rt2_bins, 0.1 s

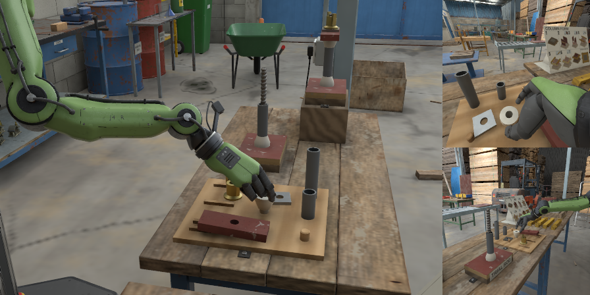R 545 -433 57, 49 19 -85, 36 -93 0, 35, tips 15 13 124, 15 81 125, 6 44 74, -10 40 66. Base. Camera 194 -1274 530, 28 88 -38, 95 -31 -1

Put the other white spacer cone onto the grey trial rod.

0 131 129 125 128 128 130 163 128 128 128 128 128 128 128 128 128 128 128 128 128 128 128
